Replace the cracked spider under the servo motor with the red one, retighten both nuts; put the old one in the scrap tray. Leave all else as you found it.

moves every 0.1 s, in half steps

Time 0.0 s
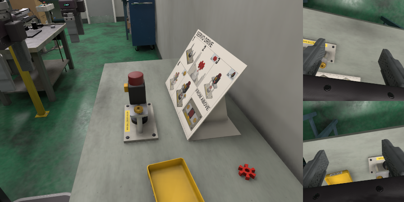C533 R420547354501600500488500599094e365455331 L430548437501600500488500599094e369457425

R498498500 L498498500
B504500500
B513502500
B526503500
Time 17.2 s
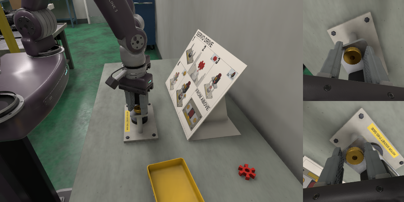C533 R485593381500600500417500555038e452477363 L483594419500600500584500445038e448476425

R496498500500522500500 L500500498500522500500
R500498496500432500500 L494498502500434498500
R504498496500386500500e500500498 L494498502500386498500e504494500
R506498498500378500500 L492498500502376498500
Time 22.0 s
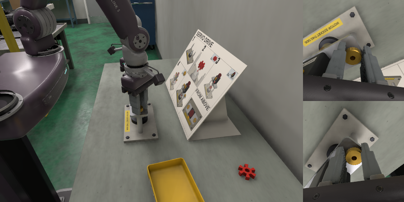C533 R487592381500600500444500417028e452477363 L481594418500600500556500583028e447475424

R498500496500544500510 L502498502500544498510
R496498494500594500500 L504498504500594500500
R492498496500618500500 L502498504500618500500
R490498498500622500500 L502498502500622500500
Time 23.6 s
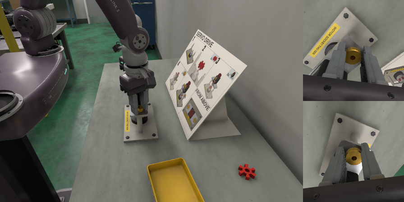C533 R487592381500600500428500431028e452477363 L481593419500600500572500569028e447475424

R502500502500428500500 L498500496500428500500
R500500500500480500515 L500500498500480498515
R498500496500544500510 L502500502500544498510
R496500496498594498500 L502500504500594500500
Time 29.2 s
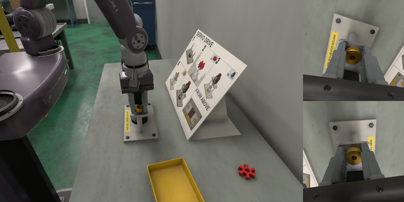C533 R486592381500600500405500468028e452477363 L482593419500600500595500532028e446475425

R506498502500376500500 L494498496500378500500
R504498502500386500500 L496498496500388500500
R502498502500428500500 L498498496500428500500
R500498500500478500515 L500498498500480500515
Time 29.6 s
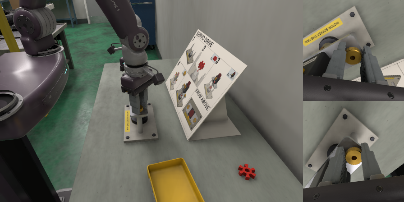C533 R487592381500600500443500418028e452477363 L481593418500600500556500583028e446475424

R498498496500542500510 L502498502500544500510
R496500494500594500500 L504498504500594500500
R492500496500618500500 L502498502500618500500
R490498498500622500500 L502498502500622500500
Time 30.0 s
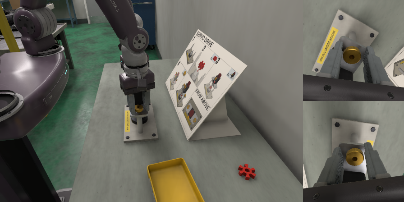C533 R487592380500600500405500470038e452477363 L482593419500600500595500530038e446475425

R490498500498622500500 L504500500498622500500
R492498500498622500500 L504500500498622500500
R494498502500622500500 L504498498500622500500
R494498502500604500462 L504498498500604500462
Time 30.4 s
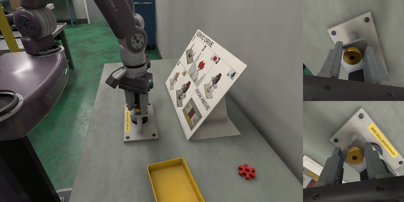C533 R486592381500600500411500546038e451477363 L483593419500600500589500454038e447476425

R496498500500522500500 L500498498500524500500
R500498498500434500500 L496498500500434498500
R504498496500388500500 L494498502500386498500
R506498496500378500500 L492498500502376498500
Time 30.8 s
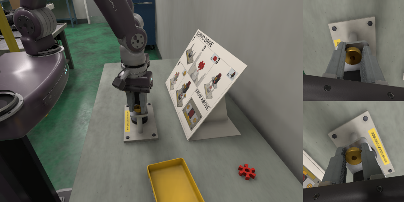C533 R486592381500600500401500512028e451477363 L482593419500600500599500487028e446476425

R506498498500378500500 L492498498502376500500
R506498500502376500500 L494498496500376500500
R506498502502378500500 L494498496500378500500
R504498502500388500500 L496498494500388500500
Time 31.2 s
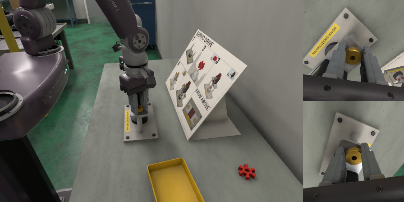C533 R487592381500600500428500431028e452477363 L481593419500600500572500569028e446475424

R502498502500428500500 L498498496500428498500
R500498500500478500515 L500498498500480498515
R498498498500544500510 L504498502500544500510
R496500494498594500500 L504498504500594500500
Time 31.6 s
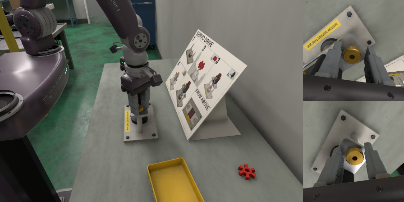C533 R487592381500600500427500432038e452477363 L482593419500600500574500568038e446475424

R492500494498618498500 L502498502498618500500
R490498498498622498500 L502498502498622500500
R490498500500624500500 L504498500500622500500
R492498500500622500500 L504500500500622500500
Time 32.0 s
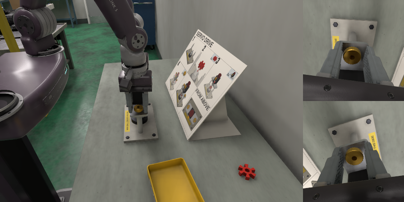C533 R486592380500600500400500503038e452477363 L482593419500600500600500497038e446476425

R492498500500622500500 L504500498500622500500
R494498502500604500462 L504498498500604498462
R496498500500522500500 L500498498500524498500
R500498498500434500500 L496498500500434498500
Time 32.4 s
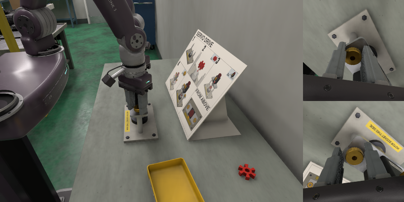C533 R485592381500600500415500553038e451476363 L483593419500600500584500446028e447476424

R504498498500388500500 L492498502500386500500
R506498498500380500500 L492498500500376500500
R506498498500378500500 L492498498500376498500
R506500500500378500500 L494498496500378498500
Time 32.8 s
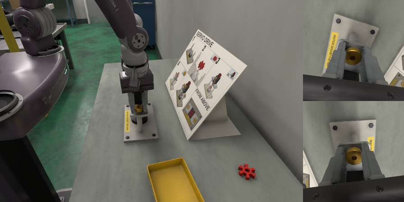C533 R486592381500600500405500468028e452477363 L482593419500600500595500533028e446476425

R506498502502378500500 L496498496500380500500
R504498502502388500500 L496498494500388500500
R502498502500428500500 L498498496500426500500
R500500500500478500514 L500498498500478500515
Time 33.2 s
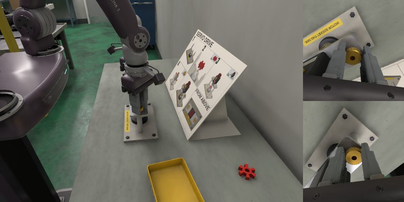C533 R487592381500600500444500417028e452477363 L481593418500600500556500583028e445475424

R498500498500544498509 L504498500500544498510
R496500496498594498500 L504498504500596500500
R492498496498618500500 L502498504500620500500
R490496496500622500500 L502498502498622500500
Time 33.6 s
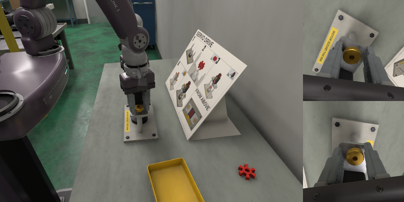C533 R487592381500600500409500459037e452477363 L482593419500600500591500540038e446476425

R490498498500624498500 L504498500500622500500
R492498500500624500500 L504498500500622500500
R492498502500622500500 L504498498500622500500
R494498502500604500462 L504498498500606500462
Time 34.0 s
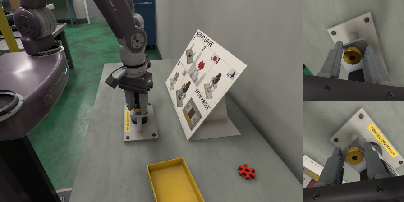C533 R486592381500600500411500546037e451476363 L483593419500600500589500454038e446476425

R496500500500522500500 L500498498500524500500
R502498496500434500500 L494498500500434500500
R504498496500388500500 L492498500500388498500
R506498498500378500500 L492498500500376498500
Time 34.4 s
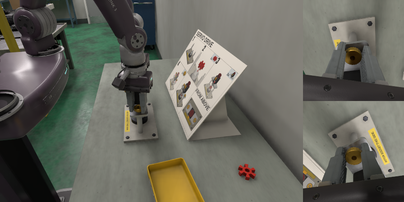C533 R486592380500600500401500512029e451476363 L482593419500600500599500487028e446476425

R506498498500378500500 L492498498500376500500
R506498500500378502500 L494498496500376500500
R506498502500378502500 L494498496500378500500
R504498502500388500500 L496498494500388500500
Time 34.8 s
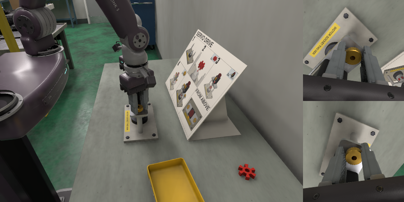C533 R487592381500600500428500431029e452477363 L481593419500600500572500569028e445475425

R502500502500428500500 L498498496500428500500
R500500500500472500500
hold
hold
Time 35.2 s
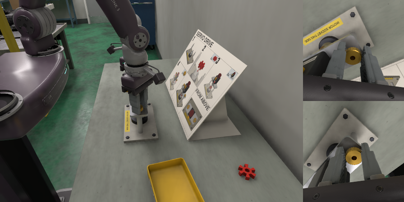C533 R487592381500600500445500417028e452477363 L481593418500600500556500583028e445475424

R498500496500550500514 L504498502500548500515
R496500494500598500509 L506498504500598500509
R494500494500620498500 L506498502500622500500
R492498498500622498500 L504500502500622500500
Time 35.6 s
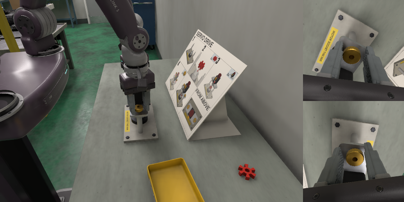C533 R487592380500600500405500470037e452477363 L482593419500600500595500530037e446476425

R490496500500622500500 L502498500498622500500
R490496500500622500500 L504498500498624500500
R492498502498622500500 L504498498500622500500
R494500502498606500462 L504498496500604500462
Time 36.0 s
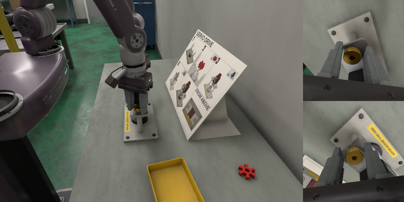C533 R485592381500600500416500555037e451476363 L483593419500600500584500445032e446476425

R498500500500524500500 L500498498500522500500
R500498498502434500500 L496498502500434498500
R504498496502388502500 L494498502500388498500
R506498496500378502500 L494498500500378498500
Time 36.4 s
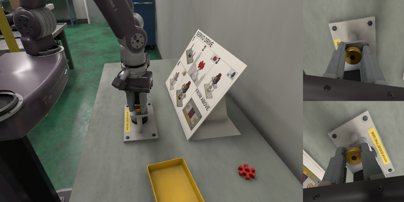C533 R486592380500600500401500513028e451477363 L482593419500600500599500487028e446476425

R506498498500376500500 L494498500502376500500
R506498500500376500500 L494498498502376500500
R504498502500378500500 L494498496502378498500
R504498502500386500500 L496498496500388498500
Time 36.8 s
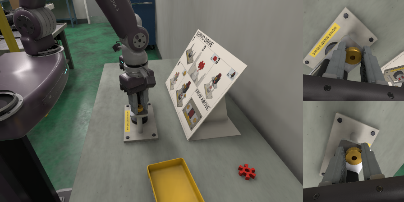C533 R487592381500600500421500439028e452477363 L481593419500600500579500561028e445475425

R502498502500426500500 L498498496500426500500
R500498500500478500514 L500500498500478500515
R498498496500544500509 L502500502500544498510
R496498494500596500500 L502500504500594500500
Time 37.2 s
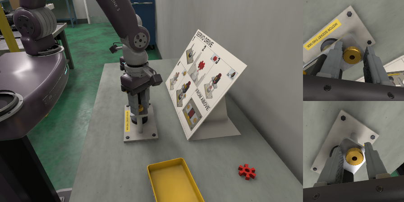C533 R487592381500600500434500425038e452477363 L481593418500600500566500575038e445476424

R492500496500620500500 L504498504500618500500
R490498498500622498500 L504496502500622500500
R490498500498622498500 L504498500500624500500
R492498500498622500500 L504498498498624500500
